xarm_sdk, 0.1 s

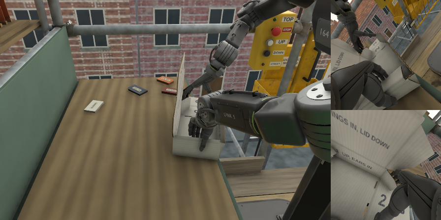R 380 -246 86, -11 21 -97, 88 -44 -19, 81, tips 12 -20 98, 18 110 90, 3 105 96, -11 100 97, -24 95 80. L 425 -40 63, 14 9 -99, 14 98 11, 47, tips 11 -7 104, 17 -66 105, 3 -68 105, -11 -64 103, -23 -62 92. Base. Camera 606 507 559, -10 -83 -56, -99 11 1
right.set_servo_cartesian([380.4, -246.2, 85.8, -169.0, -7.8, 62.1])
right.set_gripper_position(850)
right.move_thumb(12.4, -19.7, 98.1)
right.move_index(17.9, 109.9, 90.3)
right.move_middle(3.1, 105.1, 95.8)
right.move_ring(-10.5, 99.9, 96.5)
right.move_little(-23.6, 95.2, 79.9)
left.set_servo_cartesian([424.8, -40.1, 63.1, 173.5, 6.9, 170.9])
left.set_gripper_position(498)
left.move_thumb(10.6, -7.1, 104.4)
left.move_index(17.2, -65.9, 105.2)
left.move_middle(3.3, -67.9, 104.6)
left.move_ring(-10.9, -64.1, 102.5)
left.move_little(-23.1, -62.0, 92.0)
base.move(0.0, 0.0, 0.0)

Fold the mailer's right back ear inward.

right.set_servo_cartesian([375.8, -264.8, 99.2, -170.7, -10.4, 65.6])
right.move_thumb(12.5, -18.3, 99.6)
right.move_index(17.9, 108.4, 91.4)
right.move_middle(3.2, 106.0, 94.6)
right.move_ring(-10.5, 98.7, 97.1)
right.move_little(-23.9, 95.7, 79.7)
left.set_servo_cartesian([424.0, -40.0, 55.9, 172.7, 6.6, 171.0])
left.set_gripper_position(337)
left.move_thumb(12.5, -20.5, 103.3)
left.move_index(17.3, -60.8, 105.0)
left.move_middle(3.4, -63.7, 104.4)
left.move_ring(-10.8, -62.4, 102.3)
left.move_little(-23.1, -61.9, 92.0)
base.move(0.1, 0.0, 0.0)
